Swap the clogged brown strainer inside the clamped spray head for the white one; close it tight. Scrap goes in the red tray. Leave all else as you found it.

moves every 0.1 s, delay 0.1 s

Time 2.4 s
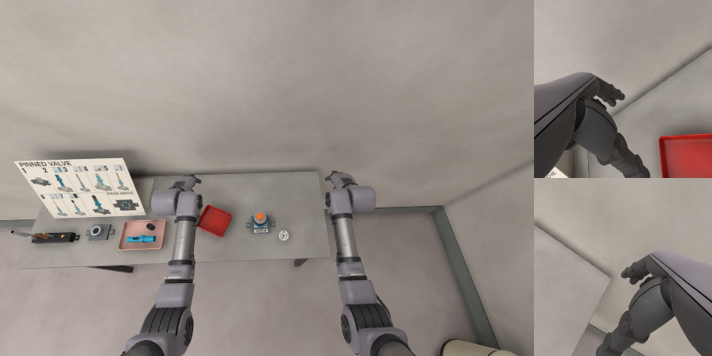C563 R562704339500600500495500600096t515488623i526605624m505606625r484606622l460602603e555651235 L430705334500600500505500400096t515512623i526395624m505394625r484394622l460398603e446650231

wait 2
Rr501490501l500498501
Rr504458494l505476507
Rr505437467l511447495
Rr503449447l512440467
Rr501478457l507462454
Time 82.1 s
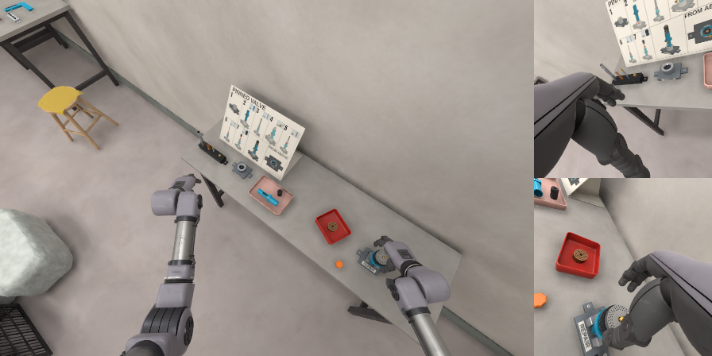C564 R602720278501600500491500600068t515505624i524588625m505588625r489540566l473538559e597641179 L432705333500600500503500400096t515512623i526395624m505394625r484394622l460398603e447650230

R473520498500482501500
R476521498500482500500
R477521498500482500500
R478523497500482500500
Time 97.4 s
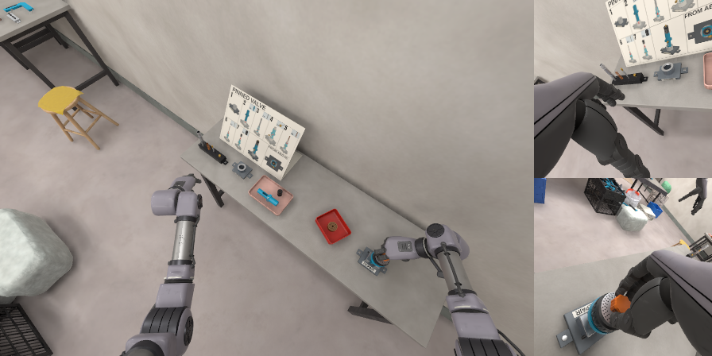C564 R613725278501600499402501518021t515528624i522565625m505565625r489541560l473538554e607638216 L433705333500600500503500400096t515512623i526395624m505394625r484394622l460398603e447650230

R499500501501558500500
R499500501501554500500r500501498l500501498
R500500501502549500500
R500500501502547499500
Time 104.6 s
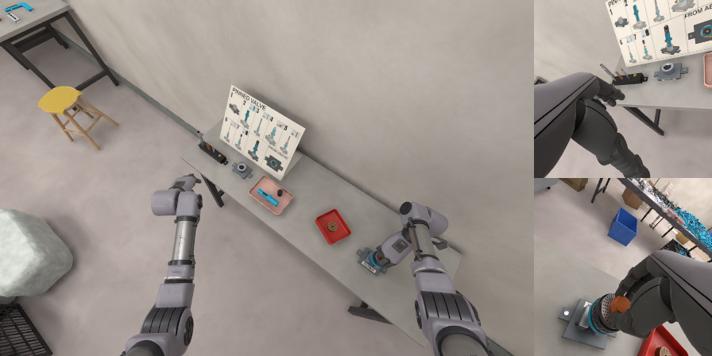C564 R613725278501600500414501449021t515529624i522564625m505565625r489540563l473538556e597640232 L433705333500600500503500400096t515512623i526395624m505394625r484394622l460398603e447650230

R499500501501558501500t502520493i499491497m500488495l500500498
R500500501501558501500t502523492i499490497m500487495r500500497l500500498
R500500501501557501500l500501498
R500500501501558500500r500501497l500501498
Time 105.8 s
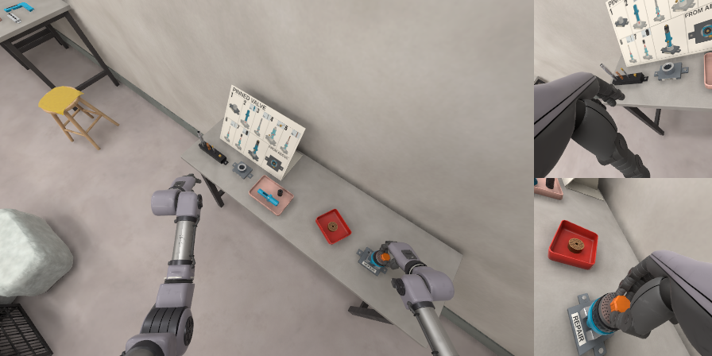C564 R612725279500600499504501600020t516529624i522564625m505565625r488542556l472540551e600641183 L432705333500600500503500400096t515512623i526395624m505394625r484394622l460398603e447650230

R502500501500544499500t501522493
R502500501500550499500t501519494i499491497m500489495
R502500501500555499500t501516495i499493498m500490496
R502500500500559499500t501519494i499492498m500489496
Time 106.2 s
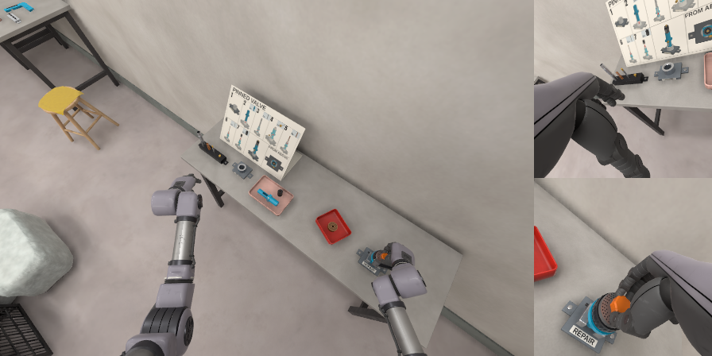C564 R612725279500600500565500576020t515529624i522563625m505565625r488543556l472540551e586647184 L432705333500600500503500400096t515512623i526395624m505394625r484394622l460398603e447650230

R502500500500559500500t501522493i499491497m500488495
R502500500500559500500t501523492i499490497m500487495
R502500499499559500500
R502500499499558500500t502523492
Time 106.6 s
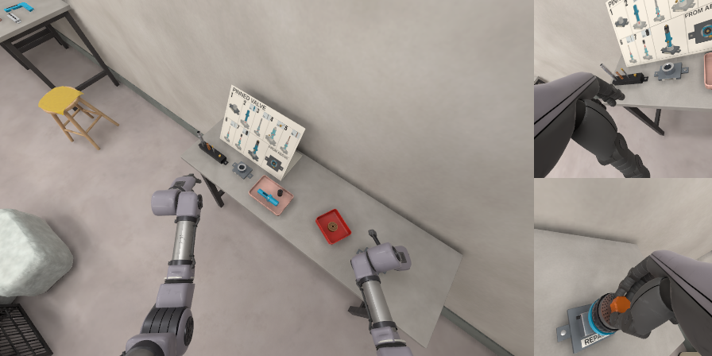C564 R613725279499600501600501492020t515529624i522563625m505565625r488543556l472540551e573653203 L432705333500600500503500400096t515512623i526395624m505394625r484394622l460398603e447650230

R502500499499558500500
R501500498499558500500
R501500498499553500500
R500500499499534500500t502519494i499493498m500489496
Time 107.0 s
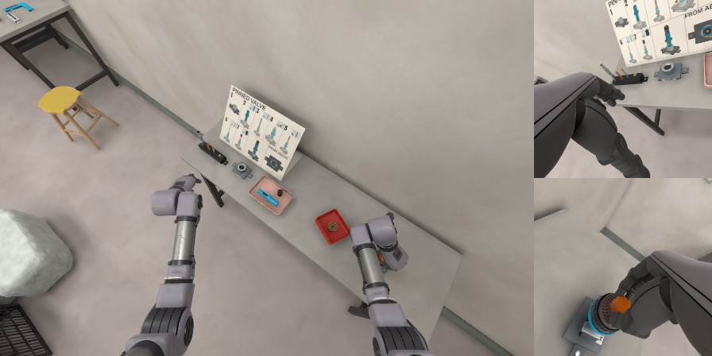C564 R613725279500600501563501422020t515528624i522563625m505565625r488543556l472540551e574651225 L433705333500600500503500400096t515512623i526395624m505394625r484394622l460398603e447650230

Rt502517495i500494498m500490496
Rt502515495m500491496
Rt501517495m500490496
Rt501513497i500495499m500493498
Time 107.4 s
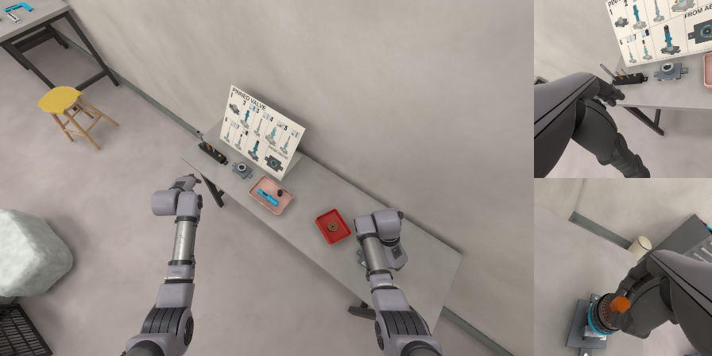C564 R613725279500600500555500416021t515528624i522563625m505565625r488543556l472540551e574650228 L433705333500600500503500400096t515512623i526395624m505394625r484394622l460398603e447650230

Rt500504499i500499499m500498499
R500500499500499500500t500499500i500501500m500501500
hold
R500500500500496500500i500501500m500501500
R500500500500485500500t499500500i500501500m500501500
R499500500500472500500t500497500i500503500m500503500
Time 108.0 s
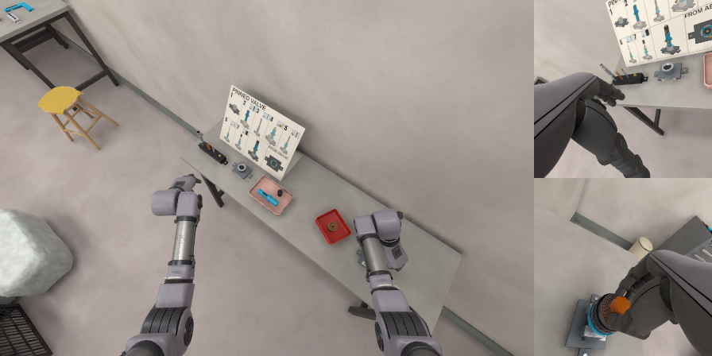C564 R613725279500600500557500418024t516526624i522565625m505566625r488543556l472540551e574650227 L433705333500600500503500400096t515512623i526395624m505394625r484394622l460398603e447650230

R499501500500458500500t500495500i501506500m500505500r500499503l500499503
R499501500500447500500t500495500r500498506l500499504
R499500500500442500500t500498500r500497507l500499504
R499499500501442500500i500502501r500498506l500499504
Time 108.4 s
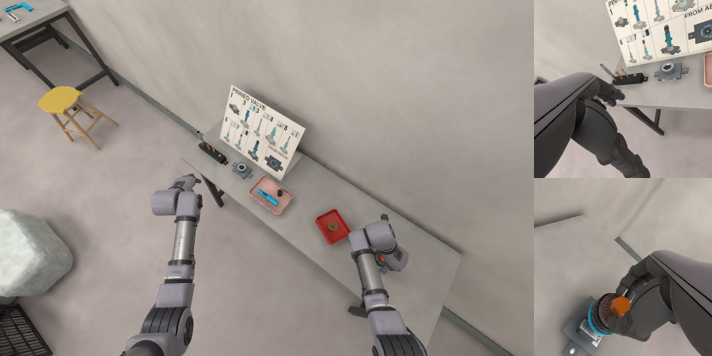C564 R613726279500600499595500469034t515521624i523570625m505571625r488541560l472539554e572654208 L432705333500600500503500400096t515512623i526395624m505394625r484394622l460398603e447650230

R500499500501442500500r500499504l500499504
R500500499501441500500r500500503l500499504
R499500500501442500500
R499499500501443500500l500499501
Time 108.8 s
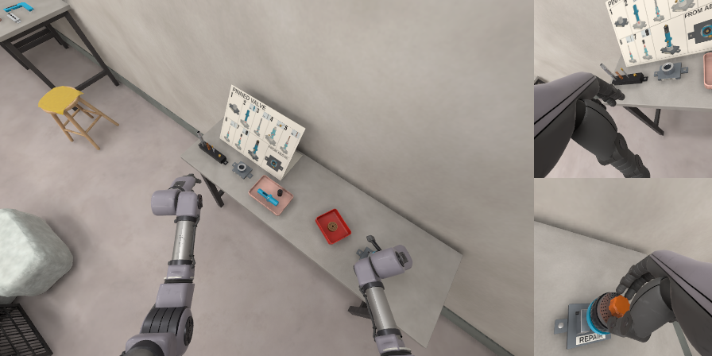C564 R613726279500600499592501540035t515521624i523572626m505572625r489540565l473538558e577652192 L433705333500600500503500400096t515512623i526395624m505394625r484394622l460398603e447650230

R500499500502446500500
R500499500502449501500
R500498500501453501500
R500499500500455500500
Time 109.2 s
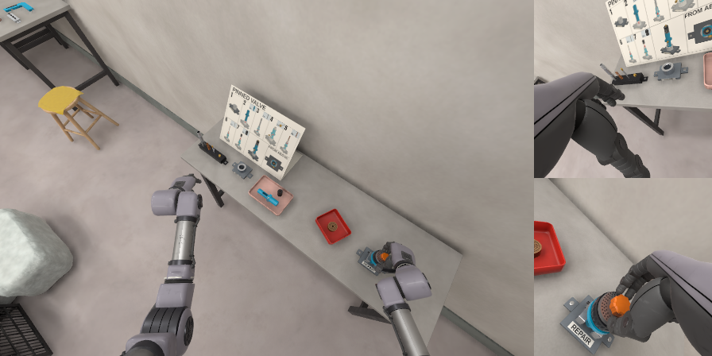C564 R612726279500600500530500595035t515521624i523572626m505572625r489540566l473537559e594644182 L433705333500600500503500400096t515512623i526395624m505394625r484394622l460398603e447650230

R501499500500456500500
R501499500500458501500
R501499501500456501500
R500499501500454501500
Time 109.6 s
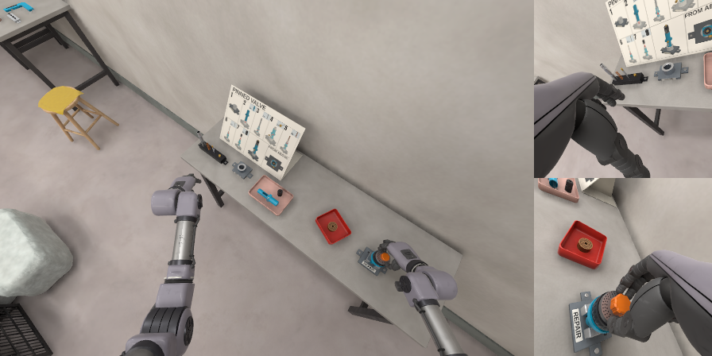C564 R612726278501600499468501595035t515521624i523572626m505572625r489540566l473537559e608637188 L433705333500600500503500400096t515512623i526395624m505394625r484394622l460398603e447650230

R499498501500451502500
R500498500500446502500
R501498501500443501500
R500499501499442501500
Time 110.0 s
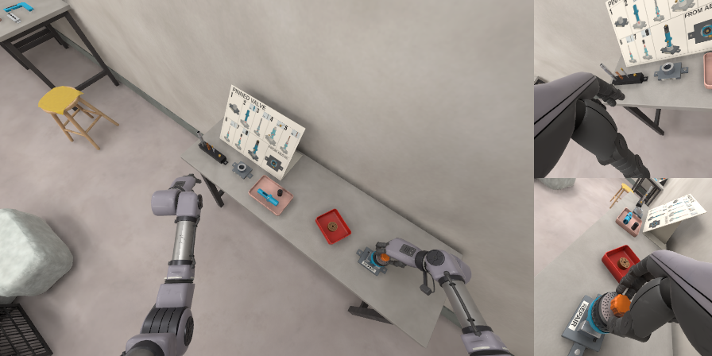C564 R613726278501600500419501559035t515521624i523572626m505572625r489540566l473537559e612636200 L433705333500600500503500400096t515512623i526395624m505394625r484394622l460398603e447650230

R499499501499442501500
R500499501499442500500
R500499500499441500500
R500499501498440500500
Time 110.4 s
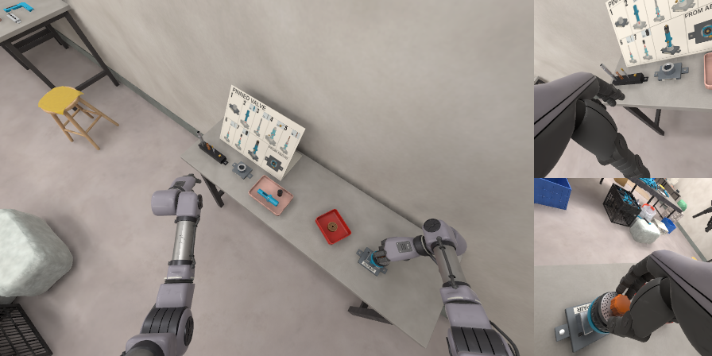C564 R613726278500600502404501471035t515521624i523572626m505572625r489540566l473537559e600640229 L433705333500600500503500400096t515512623i526395624m505394625r484394622l460398603e447650230

R500499501498440499500
R500498501499449499500
R499499500499470499500
hold
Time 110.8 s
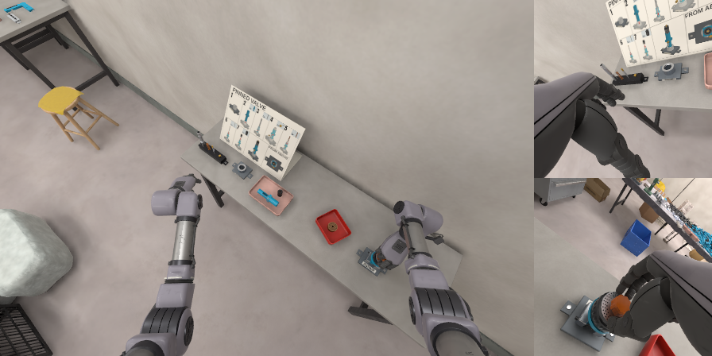C564 R613726278499600501445501416035t515521624i523572626m505572625r489540566l473537559e590641239 L432705333500600500503500400096t515512623i526395624m505394625r484394622l460398603e447650230

R500499500499498499500
hold
R500500500
hold
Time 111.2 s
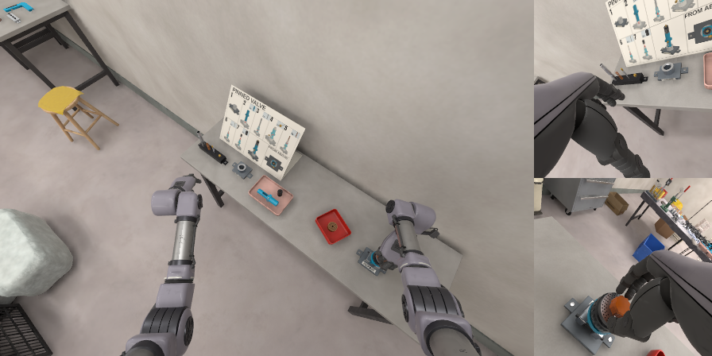C564 R613725278500600500454500411035t515521624i523572626m505572625r489540566l473537559e588641240 L433705333500600500503500400096t515512623i526395624m505394625r484394622l460398603e447650230

hold
R500500500500501500500t500502500i500496500m500497500
Rt500505500i499493500m500494500
R500500500500501500500t500508500m500491500
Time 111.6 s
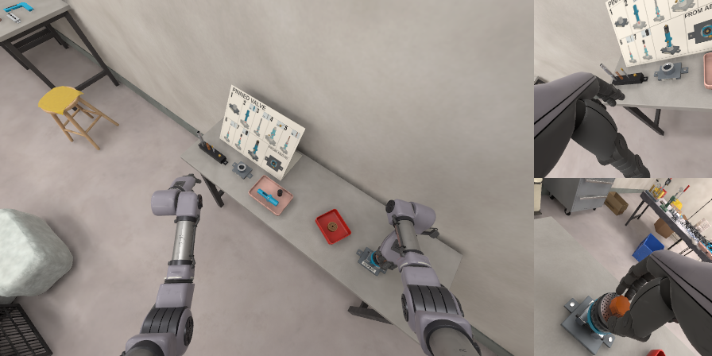C564 R613725278500600500454500411032t515522624i523570626m505570625r489540566l473537559e588641240 L433705333500600500503500400096t515512623i526395624m505394625r484394622l460398603e447650230

Rt500510501i499493500m500495500
Rt500501500i500497499m500499499
R500500500500502500500t501513496i499491497m500493497r500500498l500500499
R500501500500512500500t502525490i499486495m500487494r500500497l500500497
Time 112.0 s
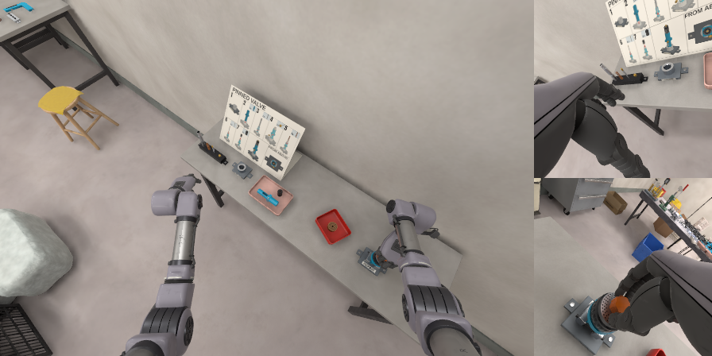C564 R613725278500600500452500412023t515527625i522565626m505566625r489540566l473537559e588641240 L432705333500600500503500400096t515512623i526395624m505394625r484394622l460398603e447650230

R500500500500525500500t502523492i499488496m500489495
R500500500500541500500t503524492i499486496m500488496r500500497
R500500499500552500500r500500497l500500498
R500500500501556501500t504527490i499484495m500487495l500500498
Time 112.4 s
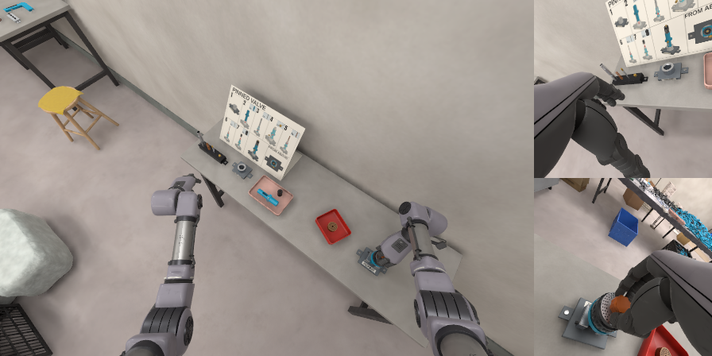C564 R613726278501600500421500439021t514528624i522564625m505564625r489540562l473537556e593640237 L433705333500600500503500400096t515512623i526395624m505394625r484394622l460398603e447650230

R500500500501558501500t505530488i499482494m500485493r500500497l500500498
R500500500501559500500t505533486i498480493m500483492l500501498
R500499500501560500500r500501497l500501498
R500499500501558501500m500484493l500501498
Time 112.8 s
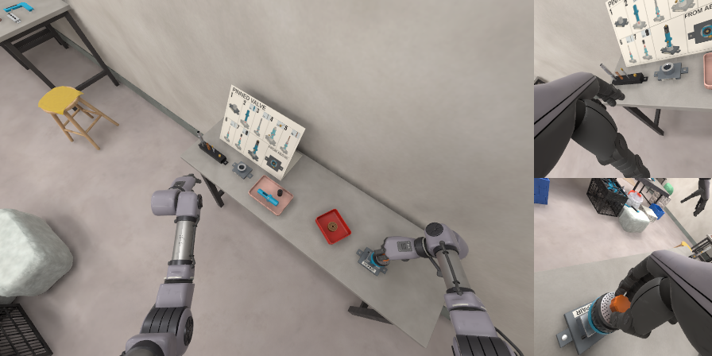C564 R612726278501600499404501527020t514529624i522564626m505564625r489540558l473538553e609638211 L432705333500600500503500400096t515512623i526395624m505394625r484394622l460398603e447650230

R500500501501558500500r500501498l500501498
R500500501501554500500
R500500500502550499500
R500500501502547499500r500502499l500501499
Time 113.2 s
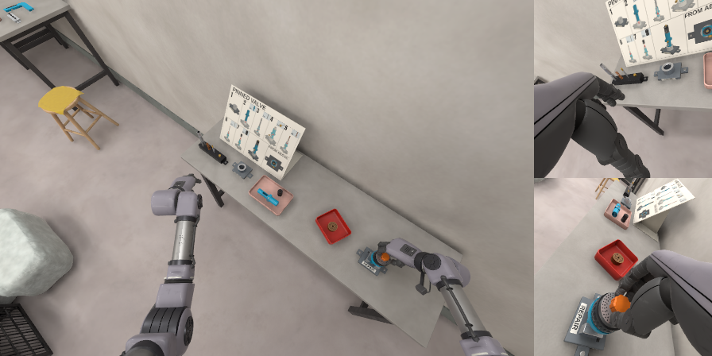C564 R612726278500600499450501586020t514529624i522564626m505564625r488541556l472539551e610636191 L432705333500600500503500400096t515512623i526395624m505394625r484394622l460398603e447650230

R500500501501544499500
R501499501501544500500
R500499501501544499500
R500499501501543499500
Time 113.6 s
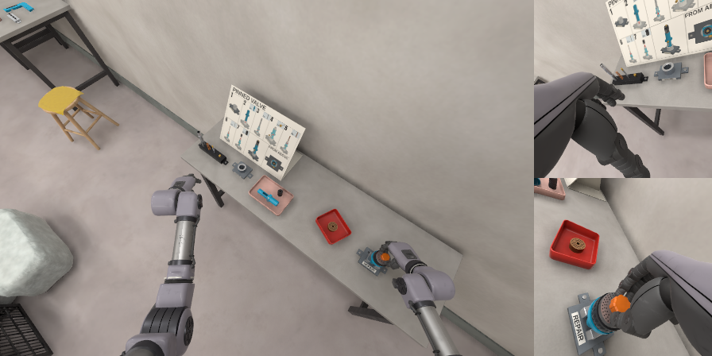C564 R612726279499600499510501600020t515529624i522564626m505564625r488543556l472540551e597642183 L432705333500600500503500400096t515512623i526395624m505394625r484394622l460398603e447650230

R500500501500544499500
R501500501500550499500
R501500501500555499500
R502500501500558499500t507533486
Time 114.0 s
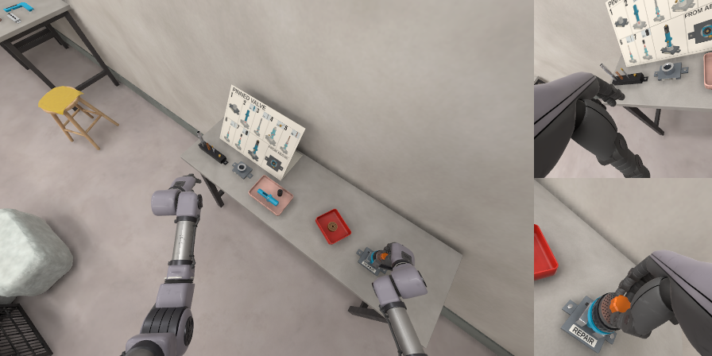C564 R612726279500600500564500577020t514529624i522564626m505564625r488543556l472540551e586647184 L432705333500600500503500400096t515512623i526395624m505394625r484394622l460398603e447650230

R502500501500559500500
R502500501500558500500
R501500501499559500500
R501500500499558500500
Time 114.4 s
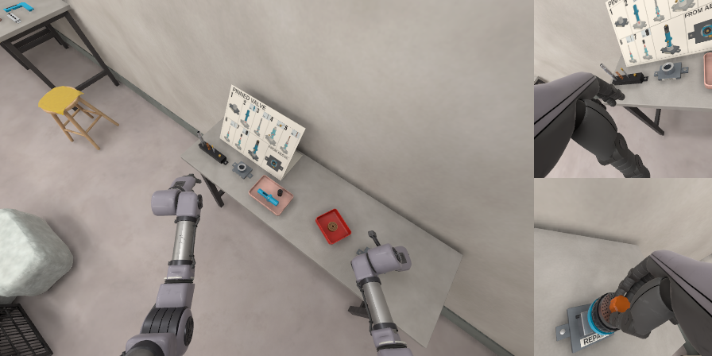C564 R613726279500600501600500505020t515528624i522564626m505563625r488543556l472540551e574653198 L432705333500600500503500400096t515512623i526395624m505394625r484394622l460398603e447650230

R501499500499554500500
R501499500499534500500
hold
hold
